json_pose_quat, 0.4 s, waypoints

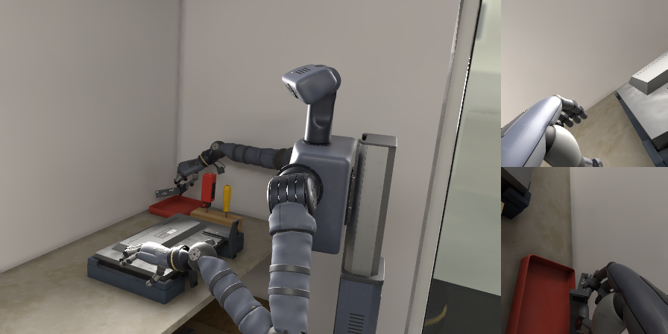R 650 -568 111, 37 -24 -90, 72 69 11, 1, tips 16 34 107, 19 55 109, 7 45 62, -10 43 56, -22 42 51. L 469 201 121, 57 -10 -82, -81 15 -57, 66, tips 15 -6 124, 21 -87 126, 4 -88 126, -13 -88 121, -27 -88 109. Base. Camera -106 1397 794, 23 -94 -27, -97 -25 7
{"right": {"position": [0.650, -0.568, 0.111], "rotation": [0.223, 0.393, 0.891, -0.037], "gripper": 0.001, "thumb": [0.016, 0.034, 0.107], "index": [0.019, 0.055, 0.109], "middle": [0.007, 0.045, 0.062], "ring": [-0.010, 0.043, 0.056], "little": [-0.022, 0.042, 0.051]}, "left": {"position": [0.469, 0.201, 0.121], "rotation": [0.194, -0.612, 0.731, -0.230], "gripper": 0.066, "thumb": [0.015, -0.006, 0.124], "index": [0.021, -0.087, 0.126], "middle": [0.004, -0.088, 0.126], "ring": [-0.013, -0.088, 0.121], "little": [-0.027, -0.088, 0.109]}, "base": [0.000, 0.000, 0.000]}

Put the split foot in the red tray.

{"right": {"position": [0.658, -0.570, 0.070], "rotation": [0.250, 0.430, 0.867, -0.011], "gripper": 0.000, "thumb": [0.019, 0.051, 0.097], "index": [0.023, 0.038, 0.096], "middle": [0.007, 0.045, 0.063]}, "left": {"position": [0.469, 0.201, 0.120], "gripper": 0.067, "index": [0.021, -0.088, 0.126], "ring": [-0.013, -0.087, 0.122], "little": [-0.027, -0.090, 0.109]}, "base": [0.000, 0.000, 0.001]}
